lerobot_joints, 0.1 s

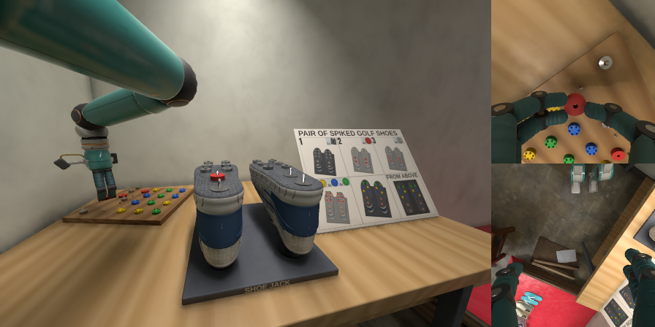R joints 106 60 -49 105 110 -114 -14, 412 -151 347, 0 0 -100, 1 100 0, 126, tips 0 -75 146, 12 74 147, -12 74 147. L joints 93 50 122 90 91 79 -26, 192 689 61, 0 0 -100, -8 100 0, 18, tips 0 21 130, 12 -14 131, -12 -13 131. Torso joints 457. Base. Head 46 11. Camera 171 67 257, 68 70 -19, 72 -70 0
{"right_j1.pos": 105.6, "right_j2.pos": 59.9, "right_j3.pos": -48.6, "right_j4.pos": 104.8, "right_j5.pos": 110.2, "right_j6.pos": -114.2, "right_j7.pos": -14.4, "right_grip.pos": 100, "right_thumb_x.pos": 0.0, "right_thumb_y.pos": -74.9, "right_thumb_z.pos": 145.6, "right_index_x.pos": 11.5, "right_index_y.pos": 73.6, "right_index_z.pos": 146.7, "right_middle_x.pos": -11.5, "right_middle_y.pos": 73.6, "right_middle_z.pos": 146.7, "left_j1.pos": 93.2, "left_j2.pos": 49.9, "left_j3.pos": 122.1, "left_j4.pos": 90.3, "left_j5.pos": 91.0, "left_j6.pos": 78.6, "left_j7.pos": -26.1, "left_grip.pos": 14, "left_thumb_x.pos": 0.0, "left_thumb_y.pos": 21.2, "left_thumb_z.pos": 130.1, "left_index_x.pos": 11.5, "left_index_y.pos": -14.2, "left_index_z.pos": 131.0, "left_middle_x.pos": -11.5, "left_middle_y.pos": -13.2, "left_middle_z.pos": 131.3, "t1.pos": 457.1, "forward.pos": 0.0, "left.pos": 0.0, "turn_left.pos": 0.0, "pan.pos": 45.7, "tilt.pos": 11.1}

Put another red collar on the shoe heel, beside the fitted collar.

{"right_j1.pos": 105.6, "right_j2.pos": 59.9, "right_j3.pos": -48.6, "right_j4.pos": 104.8, "right_j5.pos": 110.2, "right_j6.pos": -114.2, "right_j7.pos": -14.4, "right_grip.pos": 100, "right_thumb_x.pos": 0.0, "right_thumb_y.pos": -74.9, "right_thumb_z.pos": 145.6, "right_index_x.pos": 11.5, "right_index_y.pos": 73.6, "right_index_z.pos": 146.8, "right_middle_x.pos": -11.5, "right_middle_y.pos": 73.6, "right_middle_z.pos": 146.8, "left_j1.pos": 99.9, "left_j2.pos": 42.8, "left_j3.pos": 117.7, "left_j4.pos": 101.5, "left_j5.pos": 89.4, "left_j6.pos": 79.6, "left_j7.pos": -28.9, "left_grip.pos": 3, "left_thumb_x.pos": 0.0, "left_thumb_y.pos": 16.2, "left_thumb_z.pos": 128.0, "left_index_x.pos": 11.5, "left_index_y.pos": -9.7, "left_index_z.pos": 129.0, "left_middle_x.pos": -11.5, "left_middle_y.pos": -9.9, "left_middle_z.pos": 129.6, "t1.pos": 457.1, "forward.pos": 0.1, "left.pos": 0.0, "turn_left.pos": 0.0, "pan.pos": 45.7, "tilt.pos": 11.1}
